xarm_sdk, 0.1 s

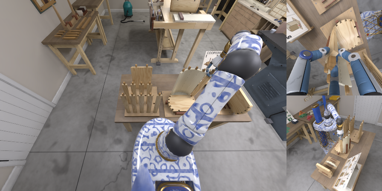R 508 -330 354, 1 2 -100, -51 86 1, 6, tips 0 -20 147, 6 3 146, -4 3 147. Base. Head 0 58. Camera 9 151 861, 53 0 -85, 0 -100 0
arm.set_servo_cartesian([507.8, -330.4, 353.9, 179.4, 1.3, -149.1])
arm.set_gripper_position(35)
arm.move_thumb(0.0, -20.2, 146.5)
arm.move_index(6.2, 3.2, 146.2)
arm.move_middle(-4.4, 3.5, 146.9)
base.move(0.0, 0.0, 0.0)
head.move(0.1, 58.0)

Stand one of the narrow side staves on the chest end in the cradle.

arm.set_servo_cartesian([508.9, -331.4, 351.7, 179.4, 1.3, -149.1])
arm.set_gripper_position(56)
arm.move_thumb(0.0, -4.4, 139.1)
arm.move_index(-13.2, -7.4, 132.0)
arm.move_middle(16.8, -9.5, 130.5)
base.move(0.0, 0.1, 0.0)
